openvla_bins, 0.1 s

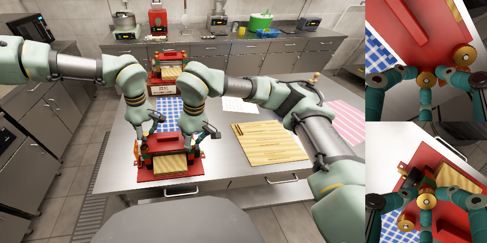R 32 72 518, 1 71 71, -98 13 -13, 28, tips 0 -22 147, 19 11 146, -19 11 146. L -140 44 546, 0 71 71, 2 71 -71, 29, tips 0 23 146, 18 -11 146, -20 -12 147. Base. Head -7 45. Camera 573, 0 -71 -71

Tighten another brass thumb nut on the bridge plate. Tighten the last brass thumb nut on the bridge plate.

128 127 127 128 96 96 57 128 128 128 128 128 128 128 128 128 128 127 127 128 96 96 55 128 128 128 128 128 128 127 128 128 128 128 128 128 128
